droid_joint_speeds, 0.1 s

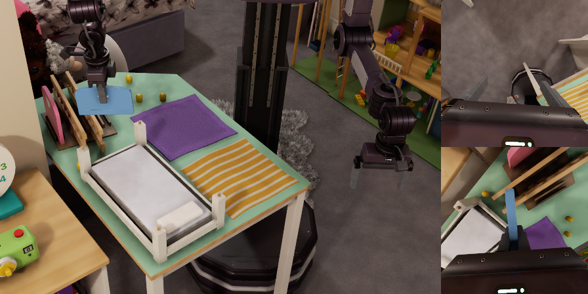R joints 23 107 -91 116 -23 -6 3, 148 -472 932, -2 4 -100, -100 -1 2, 11. L joints 0 0 6 94 2 -94 -8, 450 264 909, 0 -1 -100, 0 -100 1, 110. Torso joints 915. Base. Camera 1531 -169 1964, -75 2 -66, 0 100 4

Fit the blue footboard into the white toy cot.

[0.02, -0.15, 0.33, 0.00, -0.40, -0.11, -0.54, 1.00, 0.00, 0.00, 0.00, 0.00, 0.00, 0.00, 0.00, 0.00, 0.000, 0.000, 0.000, 0.00]
